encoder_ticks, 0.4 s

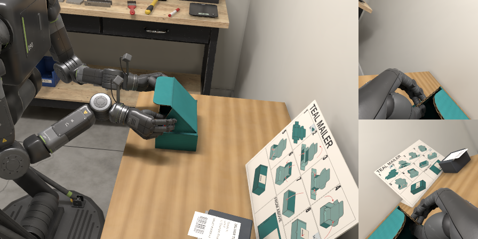R joints 8 13 -37 111 -50 -59 139, 513 -101 956, 87 43 -25, 46 -88 7, 1, tips 18 39 123, 23 55 125, 7 54 124, -10 43 55, -22 42 51. L joints 9 13 -39 111 -51 -63 143, 511 101 952, 88 -41 -25, -43 -90 -2, 2, tips 14 -37 123, 23 -54 125, 7 -54 125, -10 -43 56, -22 -42 51. Torso joints 341. Base. Camera 535 -1087 1637, 0 83 -56, 100 5 8
2141,2197,1629,3315,1479,1379,3631,1,18,39,123,23,55,125,7,54,124,-10,43,55,-22,42,51,2151,2197,1606,3310,1470,1336,3673,2,14,-37,123,23,-54,125,7,-54,125,-10,-43,56,-22,-42,51,341,0,0,2048

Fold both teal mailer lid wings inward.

2140,2199,1626,3312,1488,1384,3628,0,13,52,119,21,43,120,6,46,121,-10,43,55,-22,42,51,2148,2201,1604,3320,1481,1340,3665,7,14,-34,124,24,-57,125,7,-57,125,-11,-43,56,-21,-41,51,341,0,0,2048
